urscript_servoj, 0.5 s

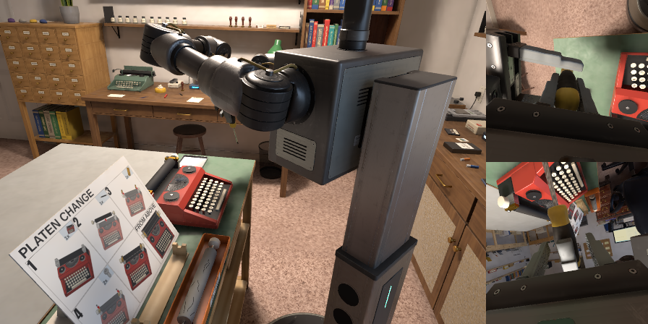R joints 84 23 -89 68 -59 52 33, 561 -42 1076, -37 79 -48, -91 -42 0, 62. L joints 102 9 -102 92 -56 3 21, 562 -45 1069, 18 -39 -90, -38 82 -43, 29. Torso joints 805. Base. Camera -406 723 1472, 68 -59 -44, -65 -76 2
servoj([1.4744, 0.3995, -1.5447, 1.1839, -1.0275, 0.9038, 0.5759]) # right
rq_move(110) # right
servoj([1.7751, 0.1544, -1.7742, 1.6105, -0.9709, 0.0466, 0.3648]) # left
rq_move(188) # left
set_torso([0.805])
set_base([0.000, 0.000, 0.0000])

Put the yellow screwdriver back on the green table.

servoj([1.4755, 0.3983, -1.5451, 1.1819, -1.0283, 0.9050, 0.5756]) # right
rq_move(255) # right
servoj([1.7751, 0.1555, -1.7737, 1.6116, -0.9705, 0.0463, 0.3647]) # left
rq_move(255) # left
set_base([0.000, 0.000, -0.0004])
